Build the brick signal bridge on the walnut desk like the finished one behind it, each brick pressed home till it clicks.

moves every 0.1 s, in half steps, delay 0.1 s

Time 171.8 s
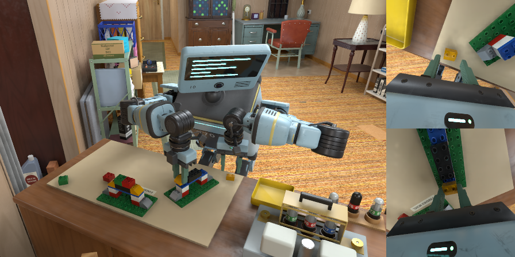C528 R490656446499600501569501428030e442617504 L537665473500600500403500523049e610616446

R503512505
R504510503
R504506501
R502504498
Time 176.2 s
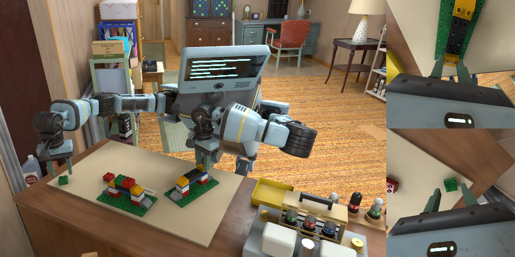C528 R378665466500600500405500468048e403623538 L510656466501600498431501572031e583614443

hold
hold
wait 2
R502500498
hold
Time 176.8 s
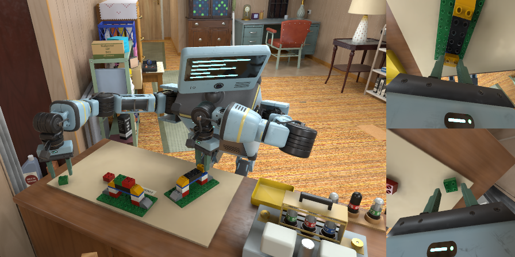C528 R378666466500600500405500469048e403624538 L510656466501600499431501572031e583614443

hold
hold
L497502495
L494506491
L495510493
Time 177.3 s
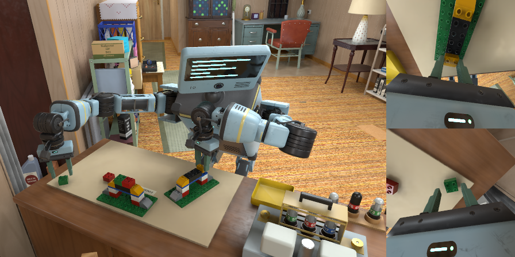C528 R378666466500600500405500468048e403624538 L510657465501600499431501572031e583614443

L497510495
L496508497
L496506497498500502500
L496506499
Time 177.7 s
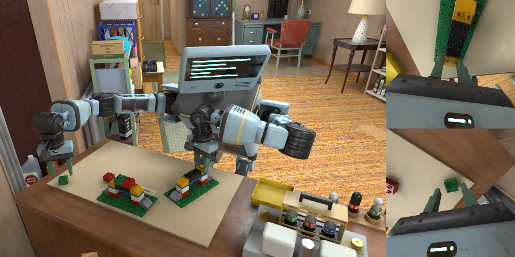C528 R378666466500600500405500468048e403624538 L509658465501600499431501572031e582615443

L500506502
L502506502
L504508501
L504518501
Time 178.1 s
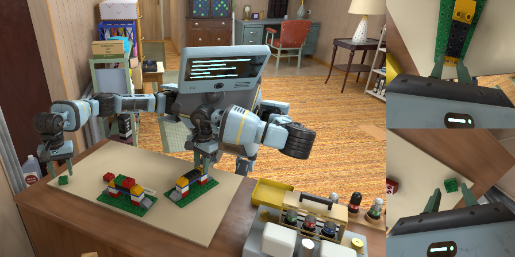C528 R378666466500600500405500468048e403624538 L509658465500600497431502572031e583615443

L502528500
L502524500
hold
hold
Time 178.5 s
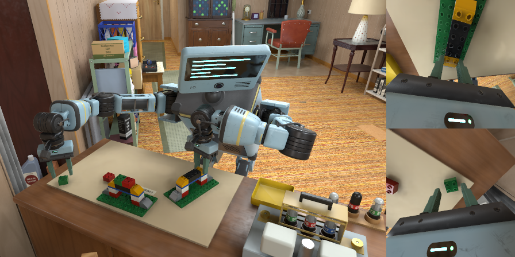C528 R378666466500600500405500468048e403624538 L509659464499600497431501572031e583616443

hold
R498516500 L502512500
R496530499 L500502500500500500500e500494502
R496530501 L500500500e506492501
R500518500500500500460 L500500500500500500518
